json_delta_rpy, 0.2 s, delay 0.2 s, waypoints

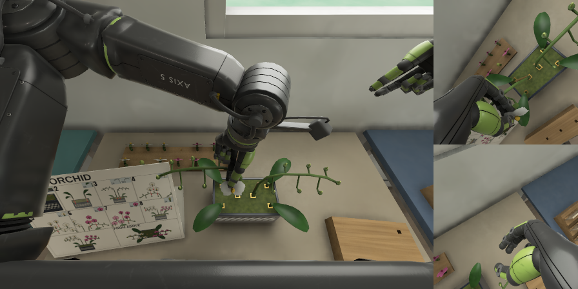R 430 -366 435, -1 55 -83, 44 -74 -50, 25, tips 15 27 124, 23 67 125, 6 67 125, -10 40 66, -21 39 60. L 261 -37 314, -51 21 -83, -85 3 53, 0, tips 12 -35 124, 22 -48 124, 7 -48 122, -10 -43 56, -22 -42 51. Base. Head 0 54. Camera 93 -2 682, 58 0 -81, 0 -100 0

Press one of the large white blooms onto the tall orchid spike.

{"right": {"position": {"x": 2.0, "y": 0.0, "z": 0.0}, "rotation": {"roll": -0.2, "pitch": -0.4, "yaw": 0.1}, "thumb": {"thumb_x": 0.0, "thumb_y": -0.4, "thumb_z": -0.5}, "index": {"index_x": -0.1, "index_y": 0.3, "index_z": 0.1}, "middle": {"middle_x": -0.1, "middle_y": -0.8, "middle_z": -0.2}, "ring": {"ring_x": 0.0, "ring_y": 0.1, "ring_z": 0.2}, "little": {"little_x": 0.3, "little_y": -0.5, "little_z": -0.7}}, "left": {"position": {"x": 0.0, "y": 0.0, "z": 5.0}, "rotation": {"roll": 0.5, "pitch": 0.3, "yaw": -0.1}, "thumb": {"thumb_x": 4.5, "thumb_y": -26.5, "thumb_z": -10.3}, "index": {"index_x": -0.6, "index_y": 5.3, "index_z": -3.4}, "middle": {"middle_x": -1.6, "middle_y": 4.8, "middle_z": -3.2}, "ring": {"ring_x": -0.2, "ring_y": 0.5, "ring_z": 1.0}, "little": {"little_x": 0.3, "little_y": 0.0, "little_z": -0.1}}, "base": {"forward": 0.5, "left": 0.6, "turn_left": 0.0}}
